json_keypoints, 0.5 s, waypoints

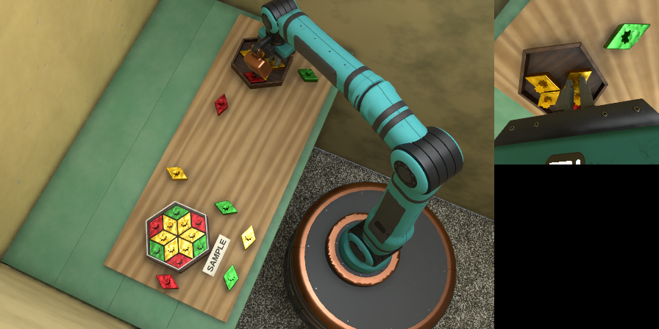R 587 -293 61, 0 0 -100, -95 31 0, 12. Camera 300 489 1403, 14 -31 -94, -89 -46 2
{"arm": {"points": [587.9, -293.1, 181.3, 602.6, -297.6, 61.2, 572.3, -287.7, 61.4]}}

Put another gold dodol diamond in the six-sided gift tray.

{"arm": {"points": [587.3, -292.5, 174.8, 610.7, -300.2, 54.7, 563.4, -284.3, 54.9]}}
